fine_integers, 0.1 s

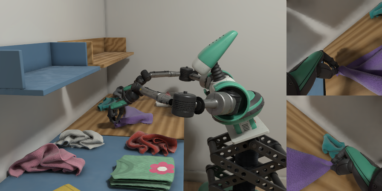R 716 -219 46, 13 0 -99, 99 -1 13, 0, tips 13 38 125, 24 48 125, 5 49 125, -10 43 56, -22 42 51. L 694 169 44, 14 0 -99, -99 0 -14, 0, tips 14 -39 125, 25 -51 126, 6 -53 126, -10 -43 56, -22 -42 51. Base. Camera 339 1505 511, 15 -96 -23, -99 -15 0
71577,-21859,4604,21611,21448,1484,0,1303,3842,12484,2385,4838,12512,549,4891,12539,-1003,4322,5585,-2176,4150,5114,69439,16913,4405,-21536,21485,-1453,0,1364,-3923,12519,2470,-5149,12584,650,-5330,12602,-998,-4342,5577,-2177,-4159,5111,0,0,0

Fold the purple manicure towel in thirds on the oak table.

71572,-21861,4605,21611,21446,1486,0,1803,6442,11284,2085,3938,12112,549,4091,11939,-1003,4222,5785,-2136,4139,5137,69430,16924,4412,-21538,21480,-1451,0,1929,-7707,10555,1859,-3309,11697,426,-3544,11573,-1011,-4370,5552,-2138,-4158,5115,5,4,-1
